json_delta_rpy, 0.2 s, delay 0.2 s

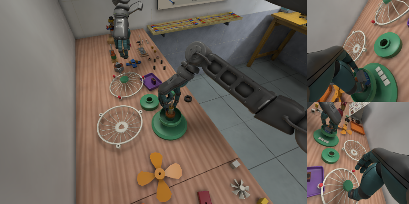R 480 -338 199, 0 0 -100, 43 90 0, 54, tips 15 12 125, 24 82 125, 6 81 125, -10 40 66. L 387 -30 104, 1 30 -95, -97 25 6, 16, tips 15 -25 124, 15 -68 125, 7 -45 63, -10 -43 55. Base. Camera 568 296 560, -21 -61 -76, -94 34 -1

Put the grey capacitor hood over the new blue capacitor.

{"left": {"position": {"x": -1.9, "y": -2.0, "z": -0.8}, "rotation": {"roll": 1.1, "pitch": -2.0, "yaw": 1.0}, "grip": 0.01}}
